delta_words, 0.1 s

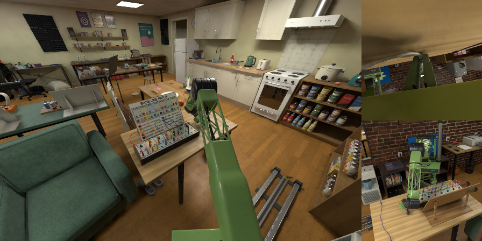R 250 683 882, 66 58 -47, 58 0 81, 9. Base. Head -2 35. Camera 1493, 0 57 82, 100 0 0

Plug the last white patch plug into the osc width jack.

R up 20 tipaway 1 tipleft 2 close 9 B500500500 E499500
